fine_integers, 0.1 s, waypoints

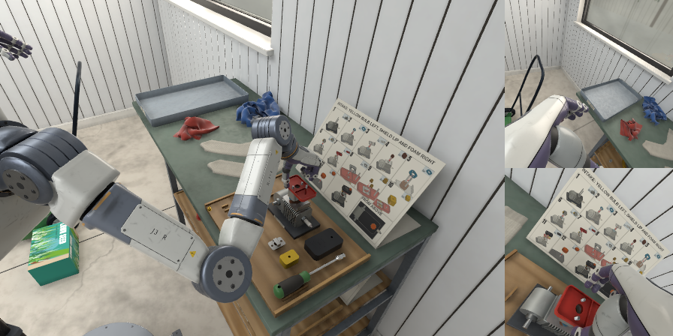R 435 -606 176, -3 -2 -100, 67 -74 0, 62, tips 15 8 125, 24 85 125, 6 86 125, -10 40 63, -22 39 59. L 518 273 437, 25 -72 -64, -91 -41 11, 96, tips 15 12 123, 21 -106 124, 4 -106 125, -13 -107 122, -28 -104 102. Camera -219 -630 739, 75 18 -63, 23 -97 0
43479,-60631,17588,29237,11267,-507,6197,1483,833,12451,2382,8502,12523,631,8559,12543,-1002,4036,6311,-2182,3901,5876,51803,27263,43701,20847,-12745,8826,9600,1504,1196,12309,2111,-10563,12424,399,-10617,12530,-1256,-10692,12153,-2815,-10436,10223

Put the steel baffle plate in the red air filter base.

43458,-60632,21171,29234,11342,-451,6332,1491,843,12453,2378,8522,12523,625,8548,12565,-1002,4036,6511,-2152,3858,5983,51874,27207,43698,20892,-12692,8851,9600,1503,1196,12309,2112,-10563,12425,399,-10616,12531,-1257,-10692,12153,-2815,-10435,10223
